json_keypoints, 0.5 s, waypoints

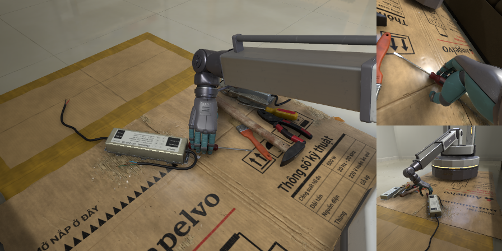R 700 -41 23, 0 0 -100, -62 79 0, 47, tips 15 17 122, 21 78 123, 4 78 122, -13 79 120, -27 78 107. Camera 325 434 655, 51 -53 -68, -72 -69 0
{"arm": {"points": [700.5, -41.1, 143.0, 720.8, -67.5, 23.0, 679.6, -15.0, 23.1], "thumb": [15.1, 16.6, 121.8], "index": [20.9, 78.4, 123.1], "middle": [4.2, 78.3, 122.5], "ring": [-12.5, 78.7, 119.7], "little": [-27.4, 78.5, 106.6]}}

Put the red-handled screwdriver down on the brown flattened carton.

{"arm": {"points": [700.5, -41.0, 143.0, 718.0, -63.9, 23.0, 682.4, -18.5, 23.0], "thumb": [15.1, 20.6, 121.8], "index": [20.9, 73.4, 123.1], "middle": [4.2, 74.3, 122.5], "ring": [-12.5, 71.7, 119.7], "little": [-27.4, 66.5, 107.6]}}
